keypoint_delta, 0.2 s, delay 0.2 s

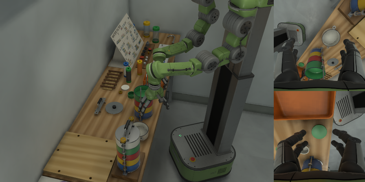R 132 1168 1473, 0 100 0, 97 0 -25, 72, tips 18 -44 147, 18 44 147, -18 44 146, -18 -43 147. L 82 1012 1088, 0 100 1, -94 0 -35, 126, tips 18 74 147, 18 -74 147, -18 -74 147, -18 74 147. Base. Camera 1224, 0 63 77, 100 1 0

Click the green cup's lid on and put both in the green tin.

R500500499496500502505500500t500500500i500500500m500500500r500500500 L512522458500498497500500497t500500500i500501500m500500500r500500500 B500500500
